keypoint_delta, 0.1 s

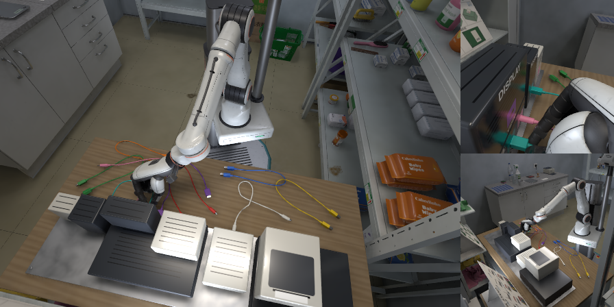R -242 763 305, -11 89 -45, -97 1 26, 0, tips 20 55 176, 23 78 179, 9 64 92, -14 59 82, -31 59 74. Base. Camera 810, 5 82 57, 100 -5 0

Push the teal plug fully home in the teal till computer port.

R500501499506499498496499501t502491500i499509499m500498507r500499507l501499505 B500500500
